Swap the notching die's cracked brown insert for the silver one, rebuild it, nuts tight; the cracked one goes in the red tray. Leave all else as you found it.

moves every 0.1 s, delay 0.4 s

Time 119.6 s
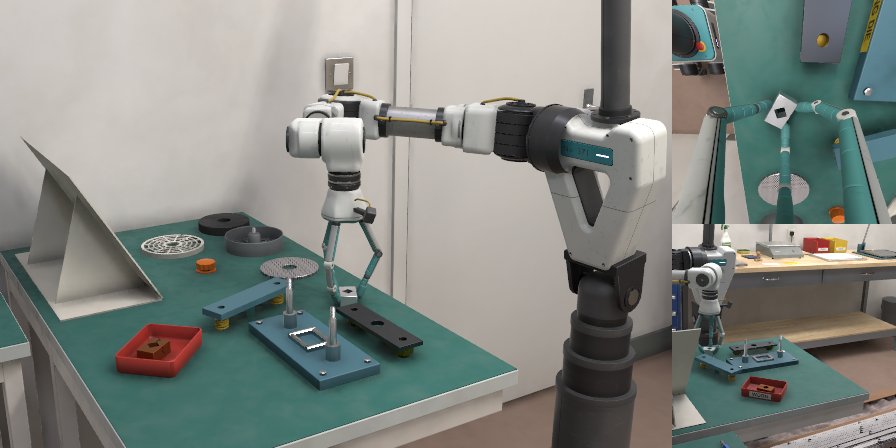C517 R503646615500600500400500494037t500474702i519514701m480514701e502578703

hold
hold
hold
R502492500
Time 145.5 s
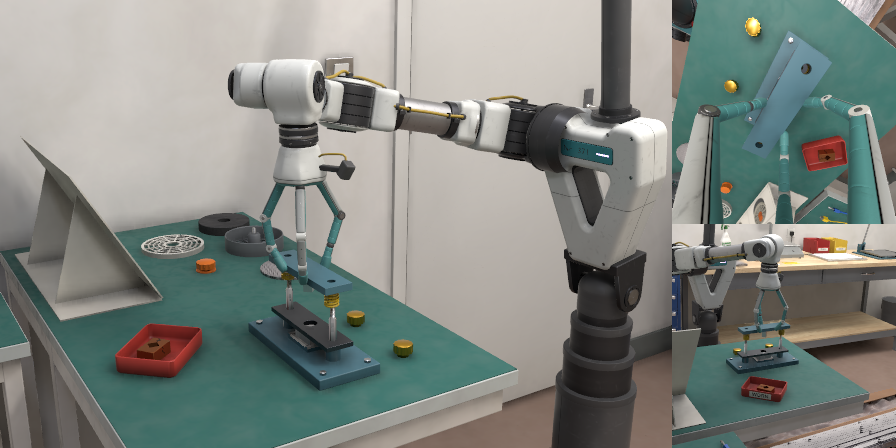C517 R486616561502600501415502448061t500465701i532520699m468519699e505562645

R502518500
R502517500
R502514500
R502510500
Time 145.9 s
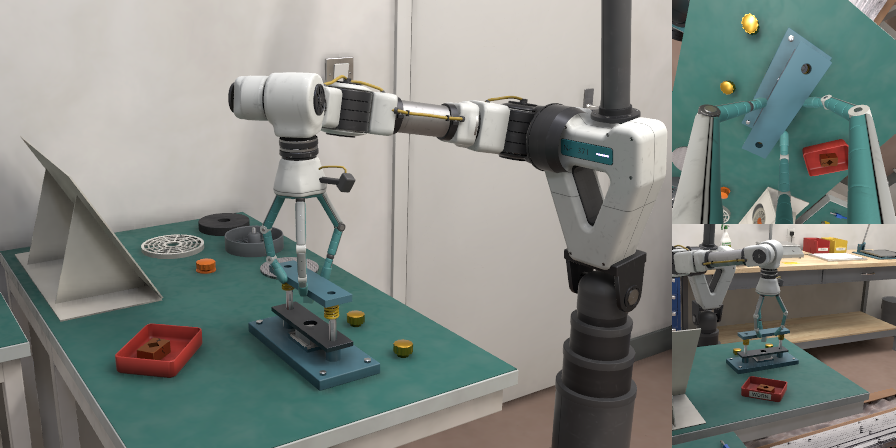C517 R486621561502600501415502448061t500465701i532520699m468519699e504565646

hold
R502501500
hold
hold
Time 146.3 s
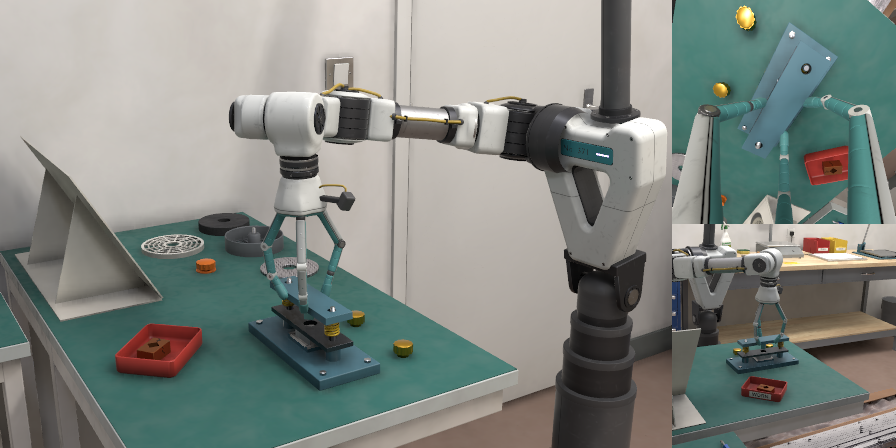C517 R486627561502600501415503448061t500465701i532520699m468519699e504568646

R501501500t500506499i499499500m501499500
Rt500499500i500500501m500500501
R501500500i501500500m499500500
R501499500t500499500i502500500m498500500
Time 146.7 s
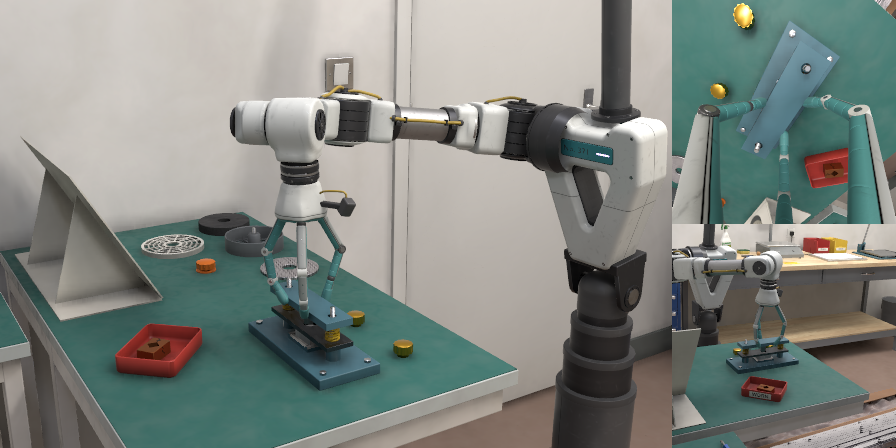C517 R487629561502600501415502448061t500465701i532519699m468519699e504569646

R502492500t500499500
R502484501t500498500i503501500m497501500
R505471503500499501500t500490499i509503500m491503500
R509464509500498501500t500489499i511505500m488505500
R518469523500493501500t500492499i507503500m493504500
